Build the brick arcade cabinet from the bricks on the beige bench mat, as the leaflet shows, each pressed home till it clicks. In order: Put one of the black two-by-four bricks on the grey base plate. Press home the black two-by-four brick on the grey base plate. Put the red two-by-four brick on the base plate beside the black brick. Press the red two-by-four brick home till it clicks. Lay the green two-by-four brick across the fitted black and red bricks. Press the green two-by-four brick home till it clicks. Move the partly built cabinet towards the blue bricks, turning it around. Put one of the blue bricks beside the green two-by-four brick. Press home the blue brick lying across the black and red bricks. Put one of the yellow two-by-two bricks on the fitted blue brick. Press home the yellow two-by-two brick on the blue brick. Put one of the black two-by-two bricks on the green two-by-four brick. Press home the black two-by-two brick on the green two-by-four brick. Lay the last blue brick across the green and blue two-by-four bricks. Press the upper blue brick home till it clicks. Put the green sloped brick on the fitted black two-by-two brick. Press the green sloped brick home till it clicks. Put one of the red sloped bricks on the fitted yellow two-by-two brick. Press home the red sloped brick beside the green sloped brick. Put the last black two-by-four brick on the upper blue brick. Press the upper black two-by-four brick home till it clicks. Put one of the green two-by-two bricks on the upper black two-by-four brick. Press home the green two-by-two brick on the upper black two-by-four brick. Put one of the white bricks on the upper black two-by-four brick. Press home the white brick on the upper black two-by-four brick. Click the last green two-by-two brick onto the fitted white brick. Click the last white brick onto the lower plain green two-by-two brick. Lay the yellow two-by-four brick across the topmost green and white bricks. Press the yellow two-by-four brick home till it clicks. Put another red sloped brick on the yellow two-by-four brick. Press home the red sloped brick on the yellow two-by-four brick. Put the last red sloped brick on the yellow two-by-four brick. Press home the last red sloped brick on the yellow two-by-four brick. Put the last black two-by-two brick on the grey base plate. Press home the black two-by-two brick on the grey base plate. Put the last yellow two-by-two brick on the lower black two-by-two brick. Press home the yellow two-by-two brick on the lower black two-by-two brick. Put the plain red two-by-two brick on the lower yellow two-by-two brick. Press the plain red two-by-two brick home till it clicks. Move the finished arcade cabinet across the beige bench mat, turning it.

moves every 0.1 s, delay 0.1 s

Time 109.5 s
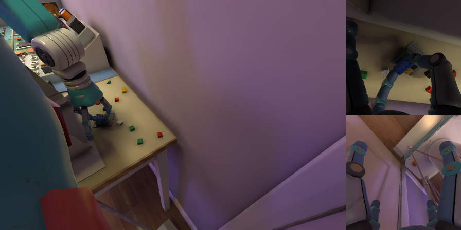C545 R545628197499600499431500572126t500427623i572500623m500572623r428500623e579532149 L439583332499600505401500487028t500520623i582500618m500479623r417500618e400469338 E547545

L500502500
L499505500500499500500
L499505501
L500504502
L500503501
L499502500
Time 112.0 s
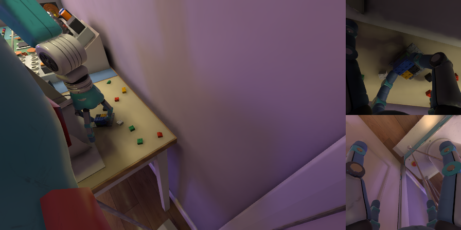C545 R545628197499600499431500572126t500427623i572500623m500572623r428500623e579532149 L438586333499600505401500487033t500523623i582500618m500476623r417500618e400472339 E547545

Lt500503500i507500496m500498500r492500495
Lt500502500i508500495r490500493
Lt500502500i510500494m500499500r491500493
L500498500i508500494
L500493500499500501500
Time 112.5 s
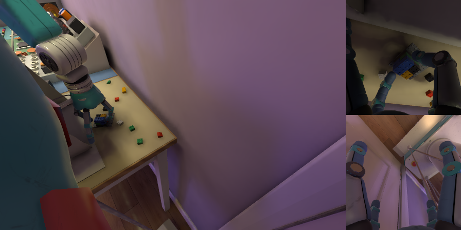C545 R545628197499600499431500572126t500427623i572500623m500572623r428500623e579532149 L438586333499600505401500487040t500527623i592500612m500473623r409500613e400472339 E547545

L502488500498500502500
L512489502497500503500
L521493504497500504500i501500499
L518500503497500503500
L509504501498500502500
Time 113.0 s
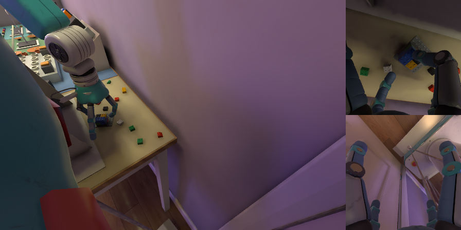C545 R545628197499600499431500572126t500427623i572500623m500572623r428500623e579532149 L444582334494600501401495487041t500528623i596500609m500473623r409500613e404472341 E547545

L501507500
L498508500
L497510500
L498513500t500502502
L498514500
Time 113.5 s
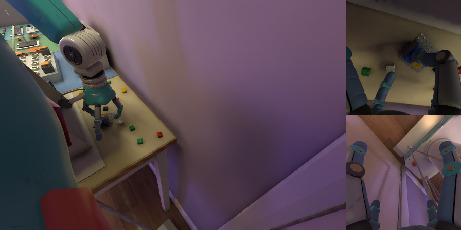C545 R545628197499600499431500572126t500427623i572500623m500572623r428500623e579532149 L444585334492600500401492487039t500525620i596500608m500473623r409500613e406474342 E547545

L498515500t500504504
L499516500t500506505
Lt500507506
Lt500509507
Lt500510508
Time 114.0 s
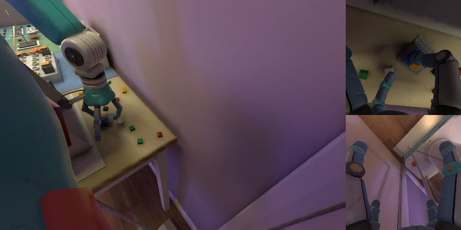C545 R545628197499600499431500572126t500427623i572500623m500572623r428500623e579532150 L444585334490599500401490487036t500523619i596500608m500473623r409500613e406474342 E547545

L502513501t500511508
L509503501t500512508
L514494502t500512507
L505494500t500508504
L493495499t500501500
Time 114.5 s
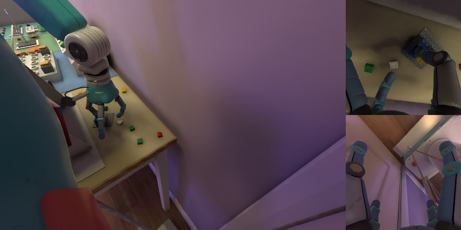C545 R545628196499600499431500572126t500427623i572500623m500572623r428500623e579532148 L447583334492600499401492487049t500535628i596500608m500473623r409500613e406473342 E547545

L491497498t500494497
Lt500493496
Lt500494496
Lt500497498
hold
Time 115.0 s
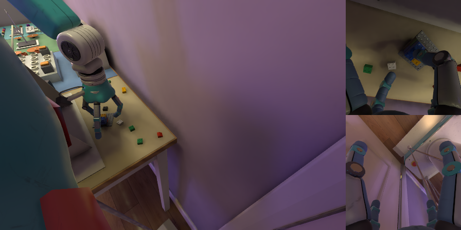C545 R545628197499600499431500572126t500427623i572500623m500572623r428500623e579532149 L445582334493600499401493487042t500528623i596500608m500473623r409500613e405472341 E547545

L500500500
L502502501
L501506501
L499508501
L498509500
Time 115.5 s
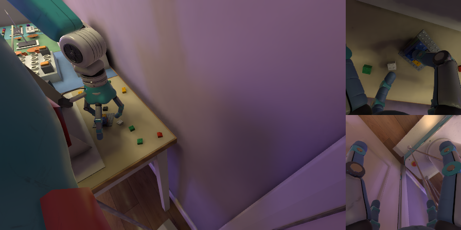C545 R545628197499600499431500572126t500427623i572500623m500572623r428500623e579532149 L445585334493600499401493487040t500527623i596500608m500473623r409500613e406474342 E547545

L497510499
L497512500
L498512500499500499500t500503502
Lt500505504
Lt500507505
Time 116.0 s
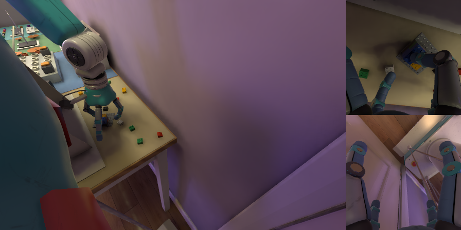C545 R545628197499600499431500572126t500427623i572500623m500572623r428500623e579532149 L444586335491600499401491487037t500523620i596500608m500473623r409500613e406475342 E547545

hold
Lt500508505
L501509500t500509506
L507499501t500510506e503498502
L511488503500499497500t500510505
L505486510500496497500
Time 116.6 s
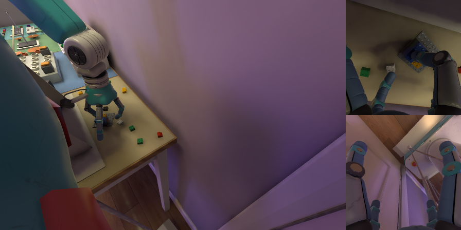C545 R545628197499600499431500572126t500427623i572500623m500572623r428500623e579532149 L447584335491600499401491487044t500531625i596500608m500473623r409500613e407473342 E547545

L496487518500491498500t500491499m500504500r495500495
L488493532501483498500t500487498m500505500
L483497545501477498500t500488497
L481500551500474499500m500505500
L481501553500473499500t500494497i499500501m500504498r496500497
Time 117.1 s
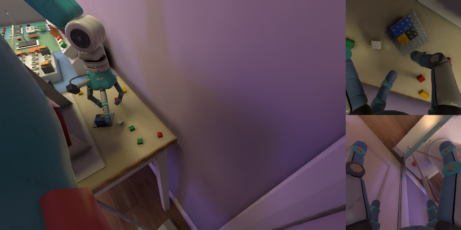C545 R545628197499600499431500572126t500427623i572500623m500572623r428500623e579532149 L442580351495600498409494459031t500521624i596500608m500477623r408500612e405468341 E547545

L480503554501472498500t500499500i501500500m500503500r496500496
L479504553501471499500t500497499i499500501m500504499r497500497
L479505553501471499500t500497499i496500503m500505498r501500501
L480505553502471499500t500501500i501500500m500500501r498500499
L481506550502471499500i501500499
